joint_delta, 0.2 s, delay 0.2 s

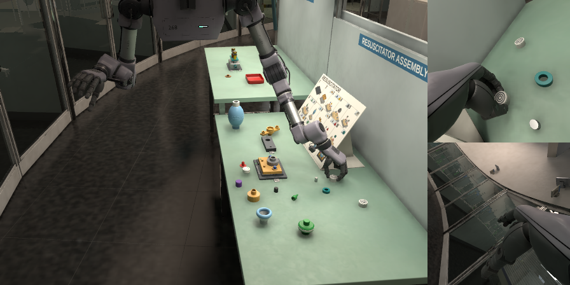R joints -20 14 135 -23 -35 16, 450 -343 473, 69 -31 -65, 71 12 69, 96, tips 15 -12 123, 26 105 124, 5 106 125, -16 106 122, -40 102 103. L joints -10 26 49 -22 -25 87, 277 598 22, 0 0 -100, -49 -87 0, 25, tips 15 -25 124, 22 -65 125, 5 -64 125, -11 -40 65, -27 -38 58. Torso joints 645. Base. Camera 1662 25 916, -89 4 -45, 5 100 -2

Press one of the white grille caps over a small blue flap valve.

R499502500499500503500 L420511666545404481484t506453476i498525490m500523488r500500496l500500496
